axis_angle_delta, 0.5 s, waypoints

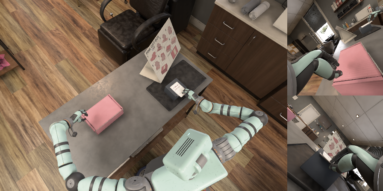R 500 -327 87, 64 19 -74, 71 21 67, 3, tips 13 31 105, 17 46 106, 3 48 106. L 580 365 141, 6 -39 -92, -69 65 -33, 13, tips 13 -26 104, 18 -53 105, 4 -52 105. Base. Camera 67 247 1252, 41 -23 -89, -41 -91 4

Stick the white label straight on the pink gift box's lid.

right position: 0.4 0.0 2.1; rotation: 0.14 0.99 -0.04 0.3; gripper: 0.0; thumb: 0.1 1.2 -0.4; index: 0.0 -1.1 -0.4; middle: 0.1 -0.6 -0.2
left position: 0.0 0.0 0.0; gripper: 1.3; thumb: 0.0 0.0 0.0; index: 0.0 0.0 0.0; middle: 0.0 0.0 0.0
base: 0.0 0.0 0.0
